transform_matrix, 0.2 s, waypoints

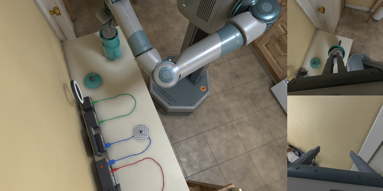R 491 -412 1432, 95 7 -29, 7 -100 -1, 128. L 445 -269 1124, 1 -37 -93, -100 -3 0, 13. Base. Camera 784 322 1917, -25 -25 -94, -72 70 1
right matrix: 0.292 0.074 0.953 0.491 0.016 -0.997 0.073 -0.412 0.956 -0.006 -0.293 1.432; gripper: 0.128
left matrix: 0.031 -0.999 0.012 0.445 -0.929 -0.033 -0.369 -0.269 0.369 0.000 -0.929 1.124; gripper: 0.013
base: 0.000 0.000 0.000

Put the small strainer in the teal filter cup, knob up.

right matrix: 0.291 0.075 0.954 0.492 0.017 -0.997 0.074 -0.411 0.957 -0.005 -0.292 1.432
left matrix: -0.008 -1.000 -0.004 0.438 -0.926 0.009 -0.377 -0.287 0.377 0.000 -0.926 1.124; gripper: 0.008
